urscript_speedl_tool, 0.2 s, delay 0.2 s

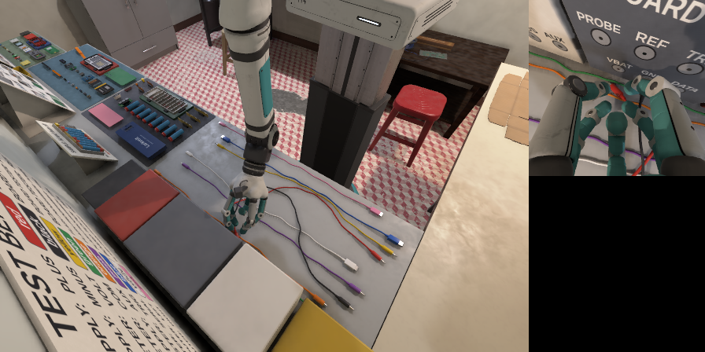R -86 623 300, -26 73 -63, -39 51 76, 27, tips 0 -28 147, 28 -9 147, 9 12 146, 12 -17 93, -15 -5 146. Base. Camera 669, -2 80 60, 100 3 0

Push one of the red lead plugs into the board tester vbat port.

speedl(in_tool([-0.002, -0.008, -0.004, -0.04, -0.05, -0.41]), a=5)
rq_move(211)
set_thumb([0.000, 0.000, 0.000])
set_index([0.000, 0.000, 0.000])
set_middle([0.000, 0.000, 0.000])
set_ring([0.000, 0.000, 0.000])
set_little([0.000, 0.000, 0.000])
set_base([0.000, 0.000, 0.00])
